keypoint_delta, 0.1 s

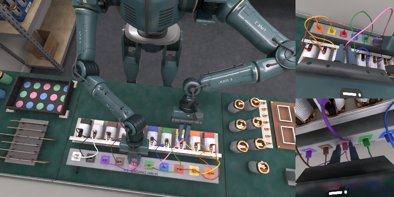R -63 728 -17, -7 80 -60, 99 0 -12, 25. L 135 655 73, -9 62 -78, -99 0 11, 11. Base. Camera 825, -1 94 34, 100 1 0

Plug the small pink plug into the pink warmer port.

R500500500492499501509499499 L500500500511500499489500501 B500500500
